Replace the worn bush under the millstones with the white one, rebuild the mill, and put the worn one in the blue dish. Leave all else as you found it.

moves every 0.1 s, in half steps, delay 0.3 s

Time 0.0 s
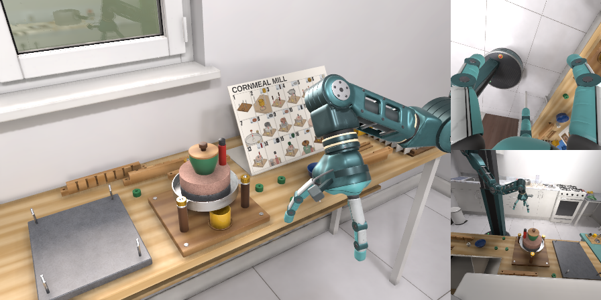C530 R551616381500600500470500595148t500416653i573542653m427542653e608577406

hold
R500494500
R500480500e500482500
R500464500e500464500
R500452500e500454500
R500448500e498454501
R500450500e498456501
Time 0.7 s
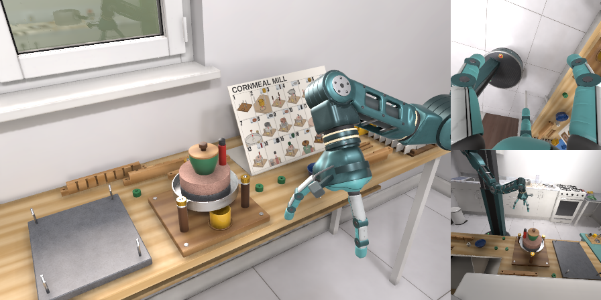C530 R551612381500600500470500595148t500416653i573542653m427542653e608573406

R500460500e500460500
R500474500e504464500
Re504480500
hold
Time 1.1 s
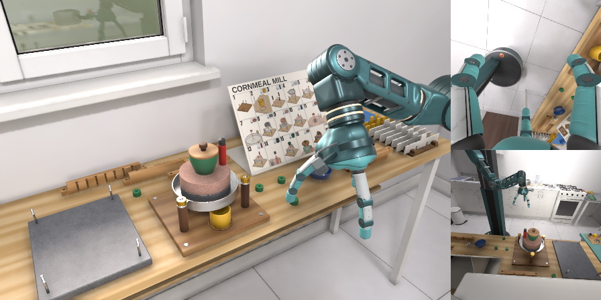C530 R551601381500600500470500595148t500416653i573542653m427542653e608564406

hold
hold
hold
R499510513502496506500t500504500i497498500m503498500
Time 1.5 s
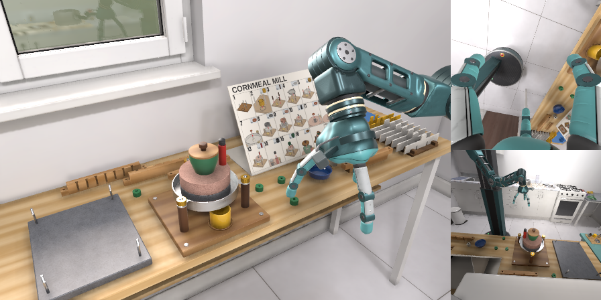C530 R551600381500600500470500595148t500416653i573542653m427542653e608561406

R499524529505492511500t500509500i492495500m508495500
R499536544506486515500t500512500i490494500m510494500
R496542554510482518500t500510500i491495500m509495500
R496544558511478521500t500507500i491495500m509495500
R497540560514476522500t500505500i491495500m509495500
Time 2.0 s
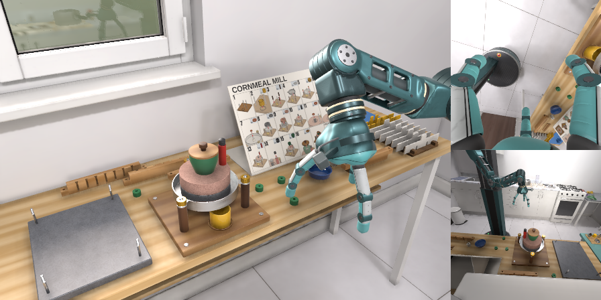C530 R550603383496600502467497594143t500420653i569540653m431540653e610563407

R498536557514474522500t500505500i491495500m509495500
R498530553516472522500t500506500i491495500m509495500
R499524546515470520500t500507500i497498500m503498500
R498520542514470518500t500508500i496498500m504498500
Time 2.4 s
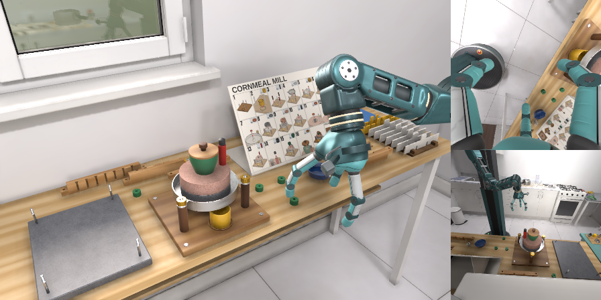C530 R549613397478597508452482586115t500432653i556532653m444532653e618568412

R498514538513470516500t500505500i500500499m500500499
R499510535515470515500t500508500i484491498m516491498
R498506531515470515500t500498500i499499500m501499500
R499506529514468514500t500502499
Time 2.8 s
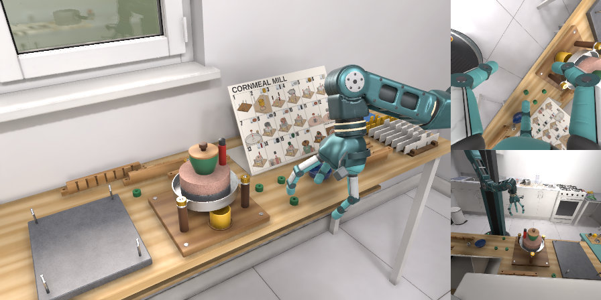C530 R548617406464593510440468573101t500440653i550529653m450529653e623571414

R497502525516468513500i506503501
R498498522515468511500t500502500
R498494520515468511500m499500500
R497494519515468509500
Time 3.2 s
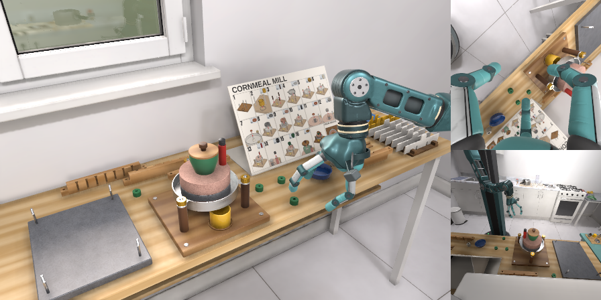C530 R547619414450586509428452551093t500443652i547527653m453527653e629574415

R495494515516468508500
R496490512516468508500
R498488512516468506500
R496486510516468506500
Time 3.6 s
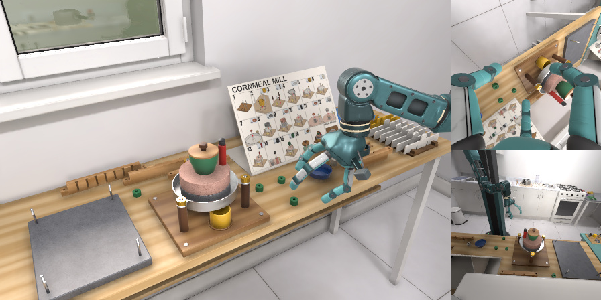C530 R546618418442581506423443529094t500444653i548528653m452528653e631574416

R495486509516466506500
R497484508517466504500
R497482508517468504500
R494482507517468504500
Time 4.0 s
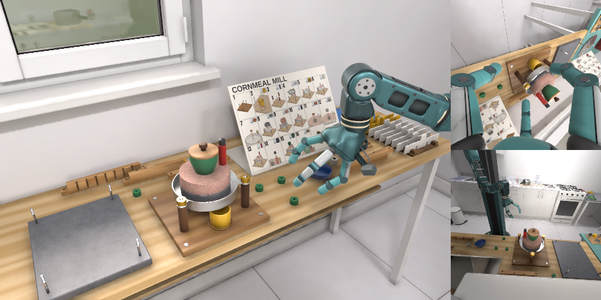C530 R545615421436577499423436499094t500444653i548528653m452528653e632575416

R496482506518468501500
R496478506518468501500
R496476506518468501500
R496476506520468500500
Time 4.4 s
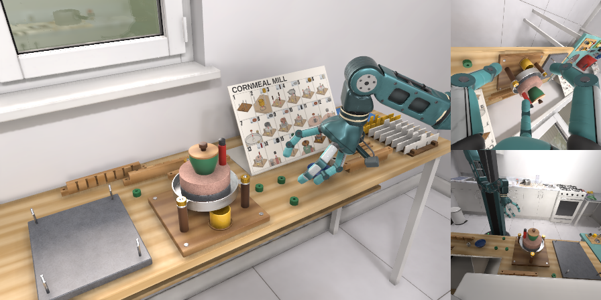C530 R544611422435576492428436472094t500444653i548528653m452528653e632575416

R496474506520468500500
R495474504520468500500
R495472504521470498500
R495470504521470498500
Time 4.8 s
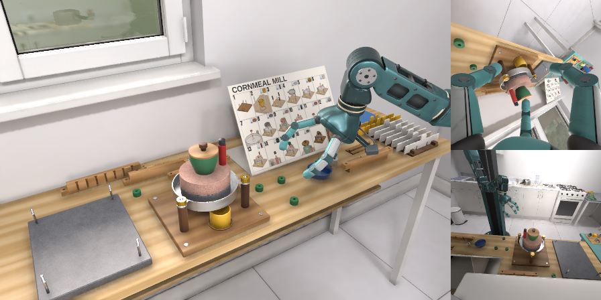C530 R543607423437577488437440450094t500444653i548528653m452528653e631574416

R494468507521470498500
R494466507523470497500
R496464506522470495500
R496462506522472495500
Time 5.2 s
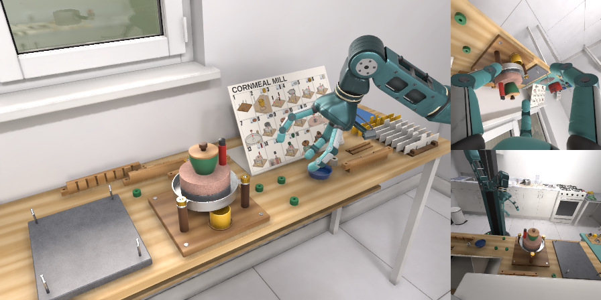C530 R542601424441579485451450428094t500444653i548528653m452528653e628573416

R494458507524472496500
R494456507524472494500
R494452507524472494500
R496450506526474494500
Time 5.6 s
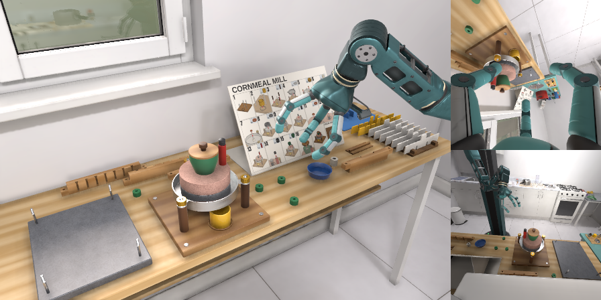C530 R542593425447583486468464412094t500444653i548528653m452528653e624572415

R497446508526474494500
R497444508526474494500
R496440506527476493500
R498438505527478493500
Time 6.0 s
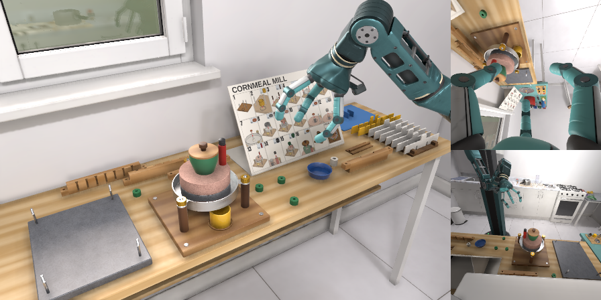C530 R541583427453588491487483402094t500444653i548528653m452528653e619569414

R500446504523482493500
R501460502516488496500
R501478502508494499500
R501492502
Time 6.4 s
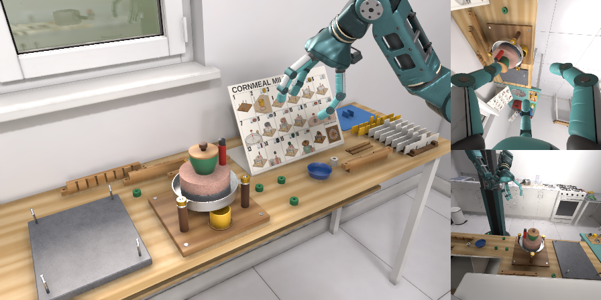C530 R540570429458591501505503400094t500444653i548528653m452528653e612565412

hold
R500500500500500500500
hold
R500500500
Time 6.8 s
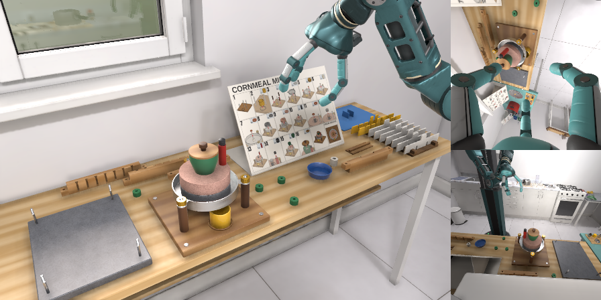C530 R540564429460591505511511401094t500444653i548528653m452528653e610563411

R501500502 B500500501
hold
B500500502
R501500502 B500500503
R502500504 B500500504
R502500504500502500500 B500500504
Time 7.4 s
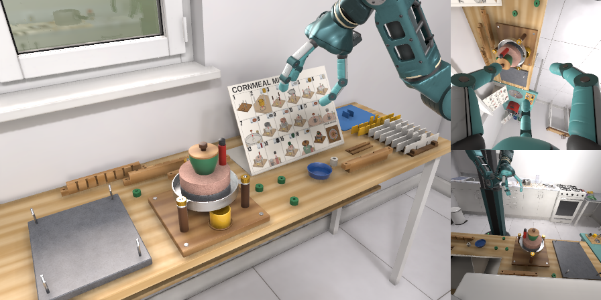C530 R540564429460591505511511401094t500444653i548528653m452528653e610563411

R502500504 B500500505
R500500506 B500500505
R502500510500502500500 B500500506
R504500509 B500500506
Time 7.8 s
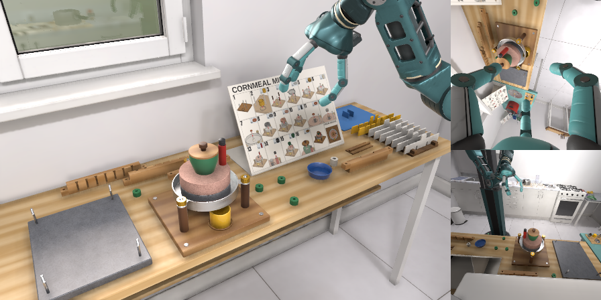C530 R540564429460591505511511401094t500444653i548528653m452528653e609563411

R504500509500502500500 B500500507
R504500509500502500500 B500500507
R503500512500504500500 B500500508
R504500514 B500500508
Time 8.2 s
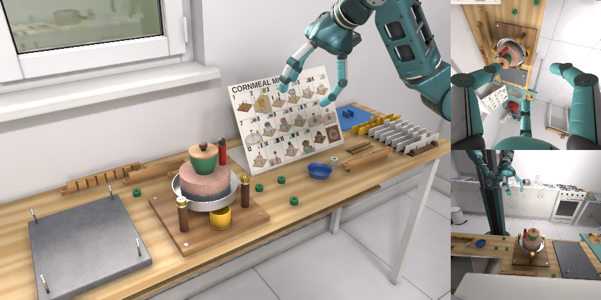C530 R540564428459591505512511401094t500444653i548528653m452528653e609563411

R504500514500502500500 B500500509
R504500514500504500500 B500500509
R504500516 B500500510
R505498517500504500500 B500500511
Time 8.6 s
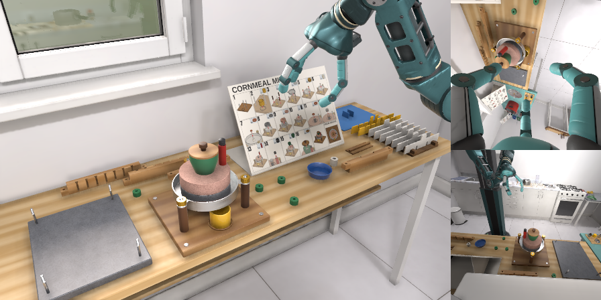C530 R540564428459591505512511401094t500444653i548528653m452528653e609563410

R507500517500504500500 B500500511
R505500517500504500500 B500500511
R506500519500504500500 B500500512
R506498519500504500500 B500500513
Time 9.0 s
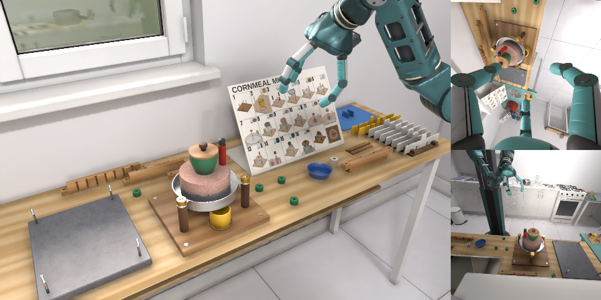C530 R539564427459591504513510401094t500444653i548528653m452528653e609563410

R507500521500504500500 B500500513
R507500523500506500500 B500500514
R507500523500506500500 B500500514
R506500524502506499500 B500500515
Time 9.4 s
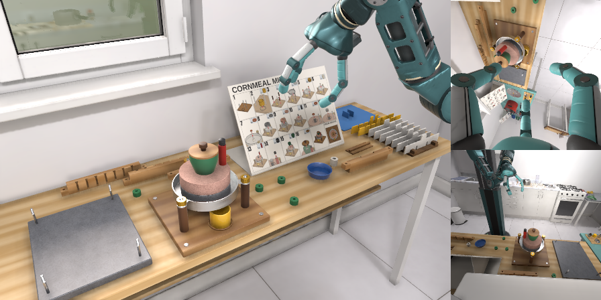C530 R539564427459591504513510401094t500444653i548528653m452528653e608563410

R506500526502506499500 B500500515
R506500526500506500500 B500500516
R509500527500506500500 B500500516
R509500527500506500500 B500500516
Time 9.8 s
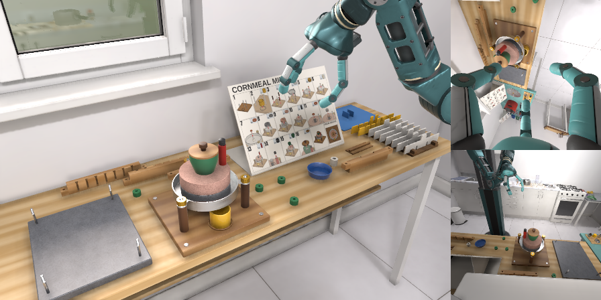C530 R539564426460591505513511401094t500444653i548528653m452528653e608564409

R507500527500506500500 B500500517
R508500529500506500500 B500500517
R508500529500506500500 B500500518
R508500529500508500500 B500500518
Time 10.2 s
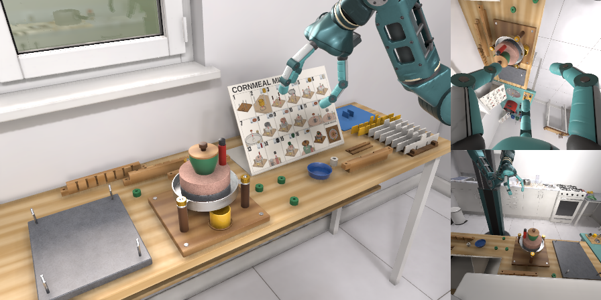C530 R539564426460591504513511401094t500444653i548528653m452528653e608564409

R509500531500508500500 B500500519
R509500531500508500500 B500500519
R509500533500508500500 B500500519
R509498533500508500500 B500500520
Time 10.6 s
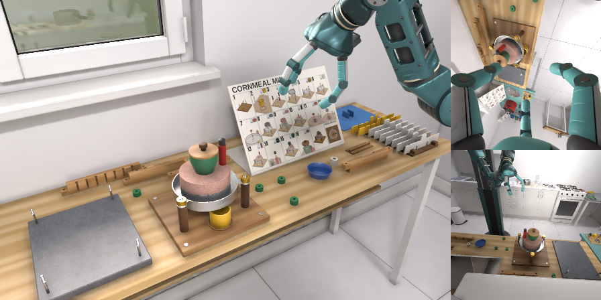C530 R539564426459591504514510401094t500444653i548528653m452528653e607564408

R509498533500506500500 B500500520
R509500533500506500500 B500500521
R511502537502508499500 B500500521
R511500537502510499500 B500500521
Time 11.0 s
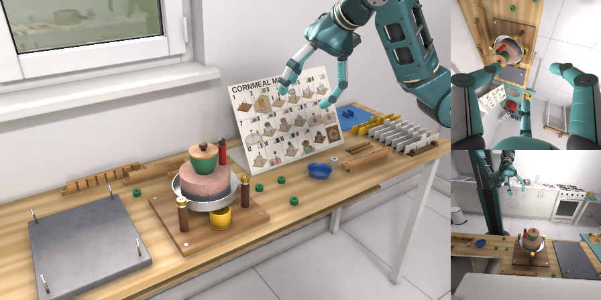C530 R539564425459591504514510402094t500444653i548528653m452528653e606565408

R509500537500510500500 B500500521
R509500537500508500500 B500500522
R511500537500508500500 B500500522
R511500537500508500500 B500500522
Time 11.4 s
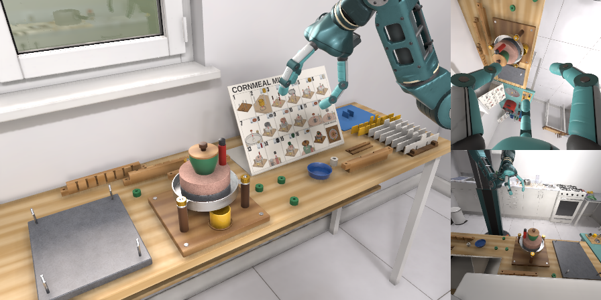C530 R539564425460591504514511402094t500444653i548528653m452528653e606565407

R512500538500508500500 B500500523
R511500541500510500500 B500500523
R510500539500510500500 B500500523
R510500539500510500500 B500500524
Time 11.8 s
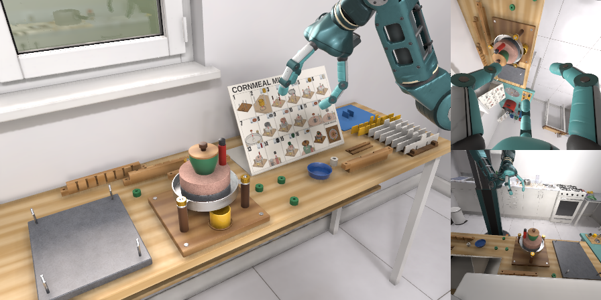C530 R539564425459591503515510402094t500444653i548528653m452528653e606565407

R512500540502510499500 B500500524
R512500540502510499500 B500500524
R511498543500510500500 B500500524
R511498543500508500500 B500500524
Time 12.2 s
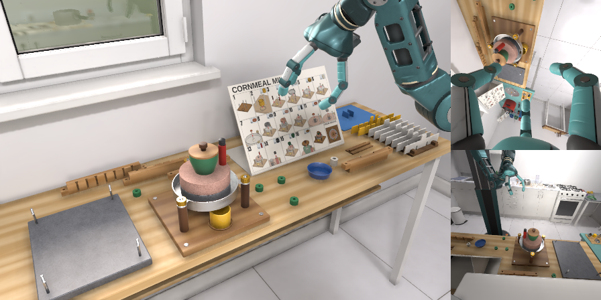C530 R539564424459591503515510402094t500444653i548528653m452528653e605566406

R511500543500508500500 B500500524
R511500543500510500500 B500500525
R511500543500510500500 B500500525
R511500541500510500500 B500500525
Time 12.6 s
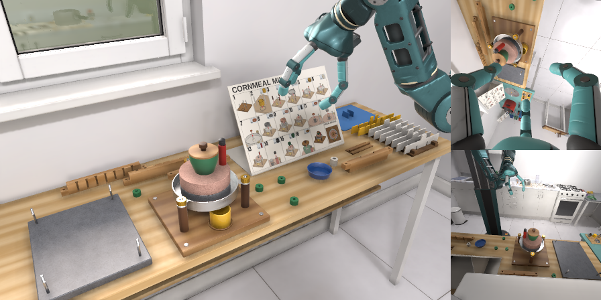C530 R539564424460591503515510402094t500444653i548528653m452528653e605566406

R511500543500510500500 B500500525
R512500545502510499500 B500500526
R512500545502510499500 B500500526
R511500543500510500500 B500500525
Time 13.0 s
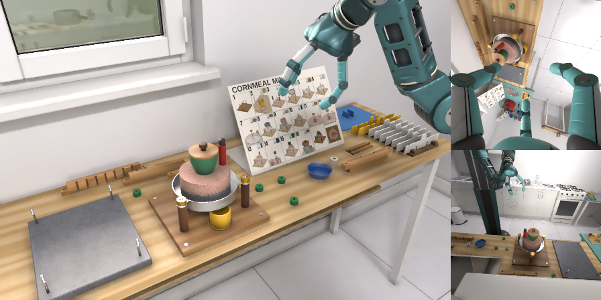C530 R539564424459591503515510402094t500444653i548528653m452528653e604566405

R512500545500510500500 B500500525
R512500545500512500500 B500500526
R512500545500512500500 B500500526
R512500545500510500500 B500500526
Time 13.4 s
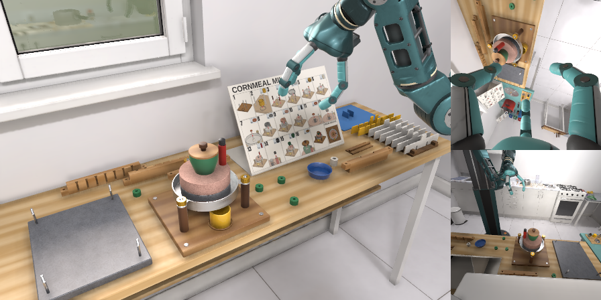C530 R539564424460591503516510402094t500444653i548528653m452528653e604567404

R512500545502510499500 B500500525
R512500545502510499500 B500500526
R512500545500510500500 B500500526
R512500545500510500500 B500500526
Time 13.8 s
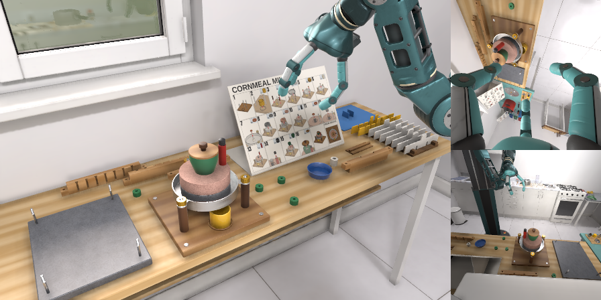C530 R539564424460591503516510402094t500444653i548528653m452528653e603567404

R513500547500510500500 B500500525
R513500547500512500500 B500500525
R512500545500512500500 B500500526
R511500543500510500500 B500500526
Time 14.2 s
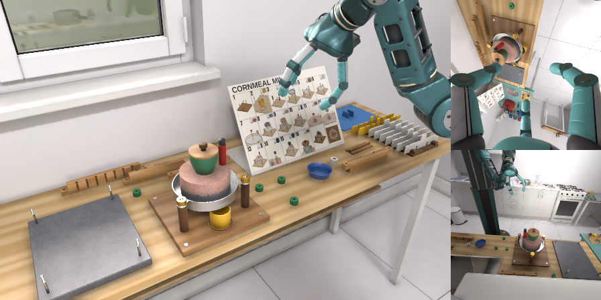C530 R539564423460591503516510402094t500444653i548528653m452528653e603567403

R511500543500510500500 B500500526
R512500545503510501500 B500500525
R512500545503510501500 B500500525
R512498545500510500500 B500500525
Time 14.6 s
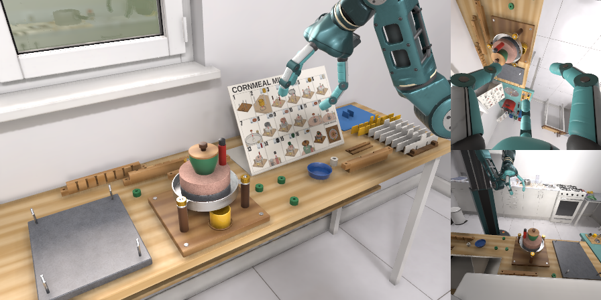C530 R539564423460591503516510402094t500444653i548528653m452528653e603567402

R512498545500510500500 B500500525
R512500545500510500500 B500500525
R512500545500510500500 B500500525
R511500543500510500500 B500500524
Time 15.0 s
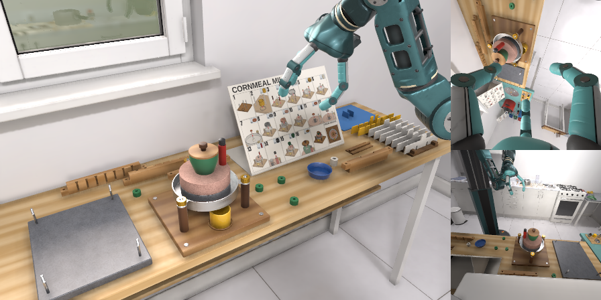C530 R539564424459591503516510402094t500444653i548528653m452528653e603567402

R511500543502510499500 B500500524
R511500543502510499500 B500500524
R511500541500510500500 B500500524
R511500541500510500500 B500500524
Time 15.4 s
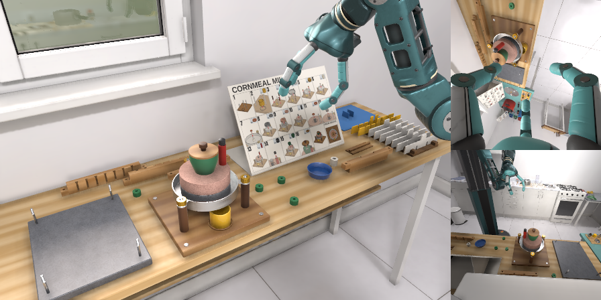C530 R539564424459591503516510402094t500444653i548528653m452528653e603567401

R511500543500510500500 B500500524
R511500541500510500500 B500500523
R511500541500510500500 B500500523
R511498541500510500500 B500500523
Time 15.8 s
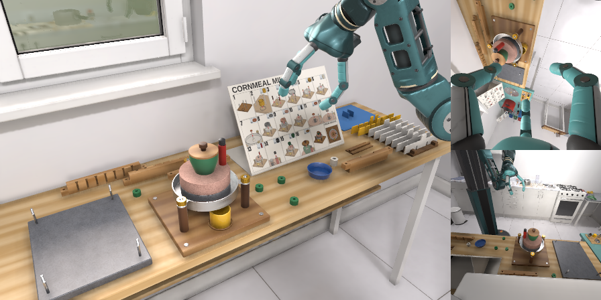C530 R539564424460591503516510402094t500444653i548528653m452528653e603567400

R511498541500510500500 B500500522
R510500539502508499500 B500500522
R510500539502508499500 B500500522
R512500538500510500500 B500500522
